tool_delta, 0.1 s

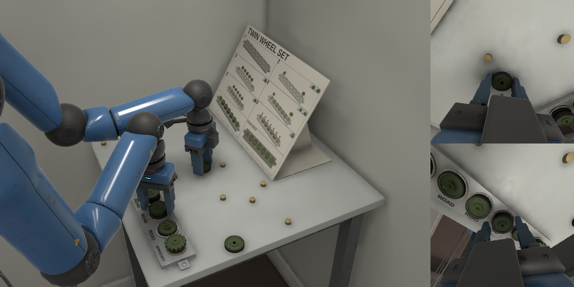R -169 756 790, 0 100 0, 96 0 -26, 55. L -65 779 969, 0 100 0, -43 0 -91, 44. Base. Camera 1596, -2 59 81, 100 4 0

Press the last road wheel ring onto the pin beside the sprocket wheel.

R499502488 L499502481500500500490
